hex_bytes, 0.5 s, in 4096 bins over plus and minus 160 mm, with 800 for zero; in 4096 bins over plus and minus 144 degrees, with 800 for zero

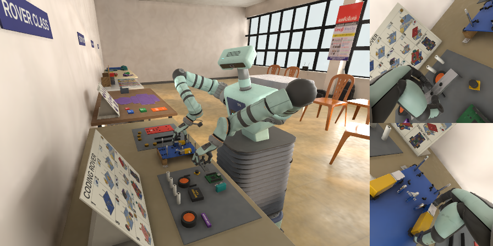R -39 501 1019, -4 100 3, -94 -3 -33, 41, tips 11 4 104, 12 75 106, 6 38 52. L 68 474 726, 0 100 0, 96 0 27, 8, tips 15 -25 90, 15 -53 91, 5 -38 53. Base. Camera 560, 0 35 94, 100 1 0

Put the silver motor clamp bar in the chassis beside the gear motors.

7EC7FD80B7FB8017C5AE7800800800800800800800800800800800800800800800FFF800800800800800800800800800800800800
